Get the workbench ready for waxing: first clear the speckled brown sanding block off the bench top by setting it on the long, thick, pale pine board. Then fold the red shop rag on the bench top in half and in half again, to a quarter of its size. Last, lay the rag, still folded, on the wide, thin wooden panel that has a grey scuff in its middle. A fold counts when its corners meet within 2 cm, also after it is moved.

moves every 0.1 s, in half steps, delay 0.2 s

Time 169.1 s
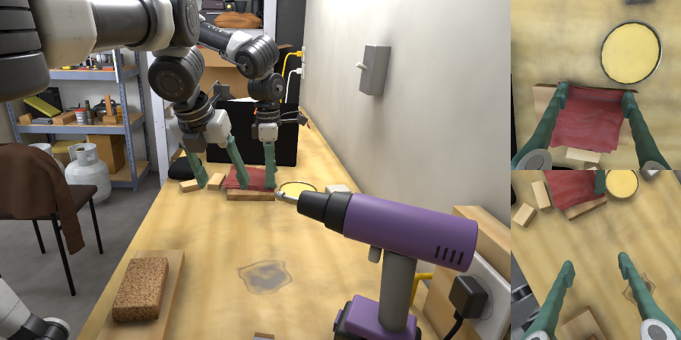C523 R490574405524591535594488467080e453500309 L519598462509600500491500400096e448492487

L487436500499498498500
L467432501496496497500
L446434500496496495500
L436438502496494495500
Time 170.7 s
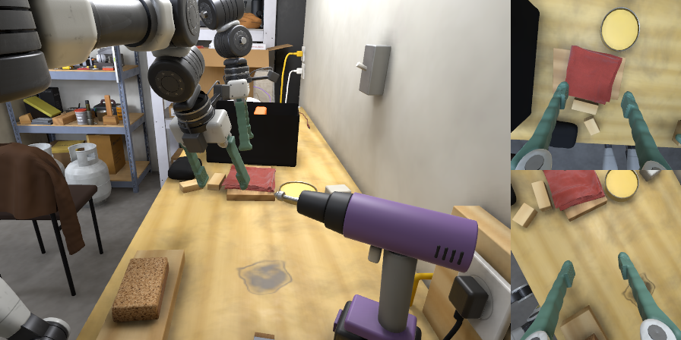C523 R490574405524591535594488467080e453500309 L501571462514599496496496400096e434476508

hold
hold
hold
hold
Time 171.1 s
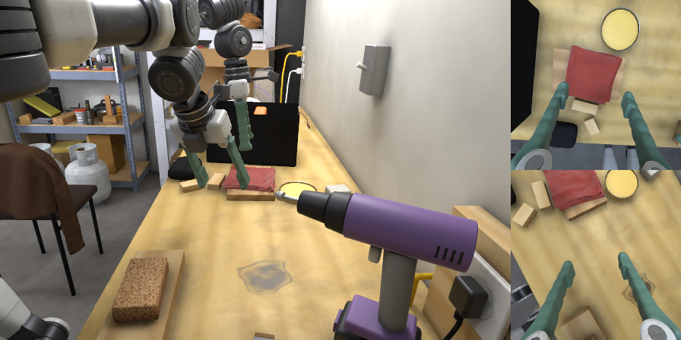C523 R490574405524591535594488467080e453500309 L501571462514599496496496400096e434476508

done
